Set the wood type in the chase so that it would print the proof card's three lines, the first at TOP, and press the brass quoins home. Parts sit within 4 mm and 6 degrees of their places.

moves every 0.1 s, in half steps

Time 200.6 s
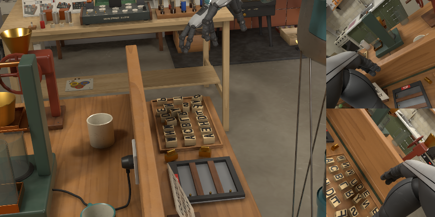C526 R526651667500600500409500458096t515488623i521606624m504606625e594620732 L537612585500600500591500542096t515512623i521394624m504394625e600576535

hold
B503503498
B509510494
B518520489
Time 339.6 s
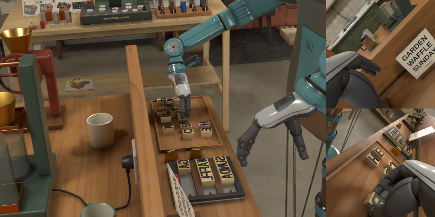C526 R510706653500600500510500400021t515527625i521563626m504563625e566628689 L546637465500600500600500501096t515512623i521394624m504394625e638598439

Rt501518495i499489497m501495498
Ri499489496
Ri499488496m500494498
hold
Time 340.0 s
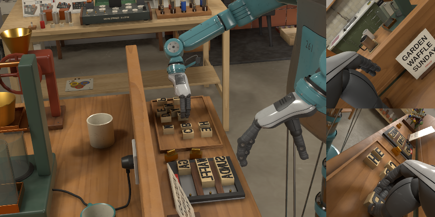C526 R510706653500600500510500400019t515529624i521562626m504563625e566628689 L546637465500600500600500501096t515512623i521394624m504394625e638598439

R500498500t502517495
R500492500
R500480500
R500464500
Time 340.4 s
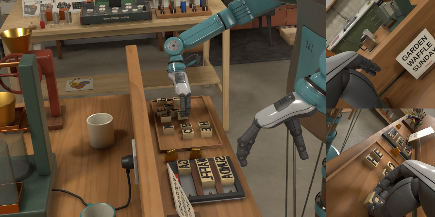C526 R510704653500600500510500400019t515529624i521562626m504563626e567627690 L546637465500600500600500501096t515512623i521394624m504394625e638598439

R501458499500508500500
R504468496500522500500
R510482490500540500500
R513492485500558500500
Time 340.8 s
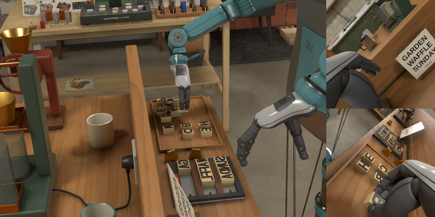C526 R511698652500600501494501400019t515529624i521562626m504563626e570620695 L546637465500600500600500501096t515512623i521394624m504394625e638598439

R516500482500568500500
R517504481500572503500
R516508482499564501500
R513512485499550501500
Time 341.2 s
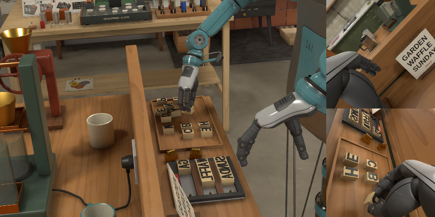C526 R514698649500600501447501415019t515529624i521562626m504563626e575609700 L546637465500600500600500501096t515512623i521394624m504394625e638598439

R506520489499532501500
R502532493
R501536499
R500528500
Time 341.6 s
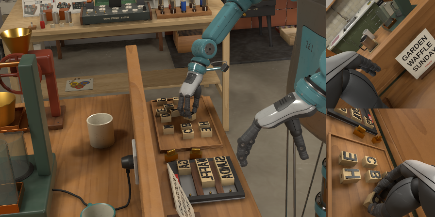C526 R515703647500600501436501423019t515529624i521562626m504563626e575612699 L546637465500600500600500501096t515512623i521394624m504394625e638598439

R500516500
hold
hold
hold
Rt501509498i500494498m500497499
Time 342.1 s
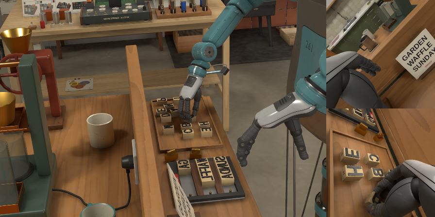C526 R515706647500600501436501423019t515529624i521562626m504563626e575614699 L546637465500600500600500501096t515512623i521394624m504394625e638598439

Rt499500500i500499500m500499500
Rt500499500i500501500m500501500
Rt500499500i500502500m500502500
Rt500499500i500502500m500503500
Rt500498500i500503500m500503500
Rt500497500i500503500m500503500
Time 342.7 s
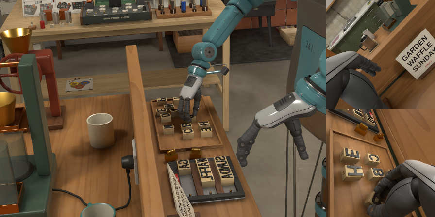C526 R515706647500600501436501423026t515525625i521566626m504567626e575614699 L546637465500600500600500501096t515512623i521394624m504394625e638598439

R500502500t500499500i500504500m500503500
Ri500502500
R500500500
hold
R501498501
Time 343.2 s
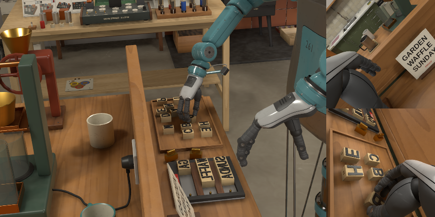C526 R515706647500600501436501423029t515525625i521569626m504569626e575614699 L546637465500600500600500501096t515512623i521394624m504394625e638598439

R503488503
R501470501
R499462501500492500500
R499464501500474500500
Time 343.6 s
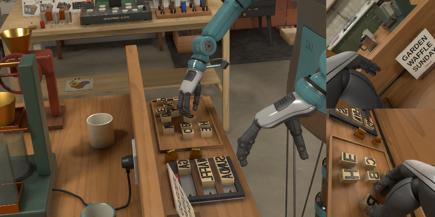C526 R515700648500600501440501420029t515525625i521569626m504569626e575609700 L546637465500600500600500501096t515512623i521394624m504394625e638598439

R499474501501454499500
R499488501499434499500
R497496500499422499500
R497498500499416499500e474560470
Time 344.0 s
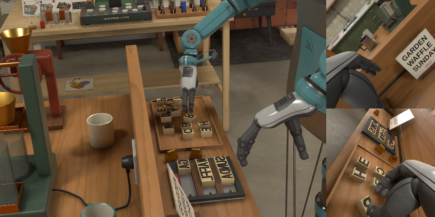C526 R515698648500600501484501401029t515525625i521569626m504569626e573614698 L546637465500600500600500501096t515512623i521394624m504394625e638598439

R497500503500414500500
R497502503500414500500
R497504503501414499500
R497508503501414499500
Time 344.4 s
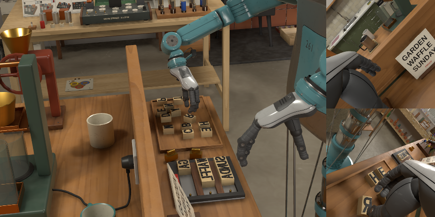C526 R515698648500600499539499408029t515525625i521569626m504569626e565625689 L546637465500600500600500501096t515512623i521394624m504394625e638598439

R497514503503422500500
R500518503503440500500
R500516503504460499500
hold
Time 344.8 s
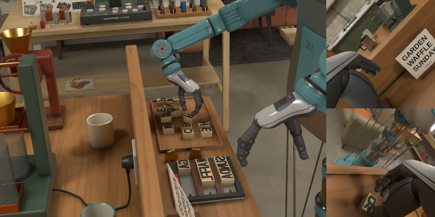C526 R514701649500600500576500435029t515525625i521569626m504569626e556630680 L546637465500600500600500501096t515512623i521394624m504394625e638598439

hold
R500500500501500501500
hold
R500500500500500500500
hold
Rt501499500i500501500
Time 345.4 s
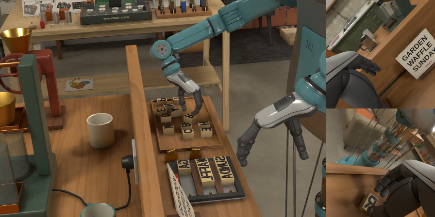C526 R514701649500600501577500436029t515525625i521569626m504569626e556630680 L546637465500600500600500501096t515512623i521394624m504394625e638598439

R500504500500498500500t501495500i500506500m500505500
R500506500
R500504500499498499500t500496500
R499502501
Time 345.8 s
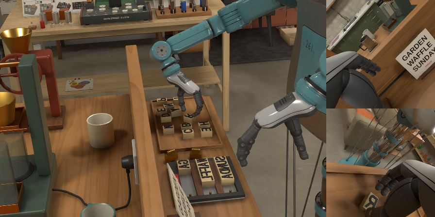C526 R514702649501600500577500437039t515520625i521574626m504574626e556631679 L546637465500600500600500501096t515512623i521394624m504394625e638598439

R500510500
R501520501
R501522501
R500518500
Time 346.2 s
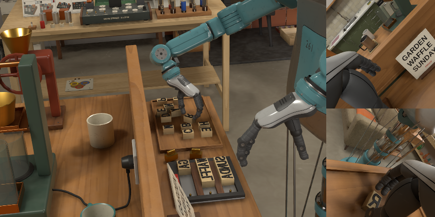C526 R515705649501600500578499437040t515520625i521574626m504574626e555632678 L546637465500600500600500501096t515512623i521394624m504394625e638598439

R500512500
hold
R500500500
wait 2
Rt500507500i500493500m500494500
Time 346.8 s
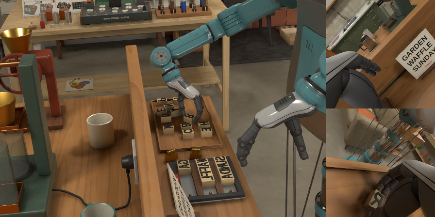C526 R515706649501600500578499437040t515520625i521574626m504574626e555633677 L546637465500600500600500501096t515512623i521394624m504394625e638598439

hold
Rt500507499i500493499m500494499
Rt500505499i500497499m500498499
Rt500511497i500493498m500497498
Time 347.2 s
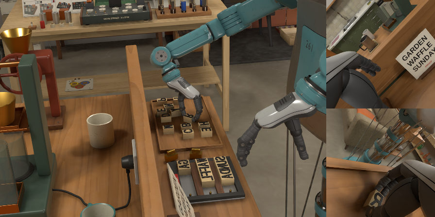C526 R514706649501600500578499437033t515522625i521570626m504570626e555633677 L546637465500600500600500501096t515512623i521394624m504394625e638598439

Rt501517496i499490498m500495498
Rt501518495i499489497m500494498
hold
R500498500t501517496
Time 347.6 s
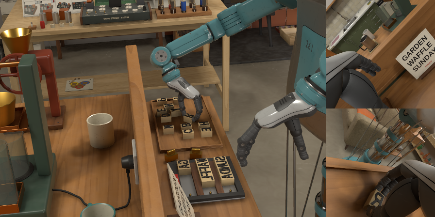C526 R514706649501600500578499437031t515524624i521570625m504570625e555633677 L546637465500600500600500501096t515512623i521394624m504394625e638598439

R500494500
R500482500
R500464500
R499458493501506501500
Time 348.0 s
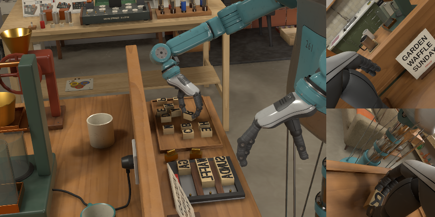C526 R514702649501600500578500437031t515524624i521569625m504570625e556631679 L546637465500600500600500501096t515512623i521394624m504394625e638598439

R498466477503518503500
R497478456506532506500e511488520
R496488435508548509500e515492519
R495494416511562509500
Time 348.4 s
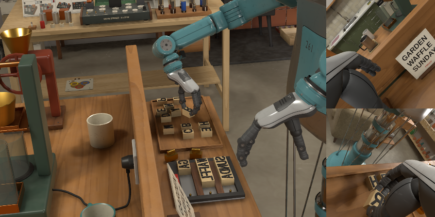C526 R514697640497600505561506421031t515524624i521569625m504570625e558629683 L546637465500600500600500501096t515512623i521394624m504394625e638598439

R492496408513570507500
R491498401511574506500
R490498399508576503500
R490498399506576503500
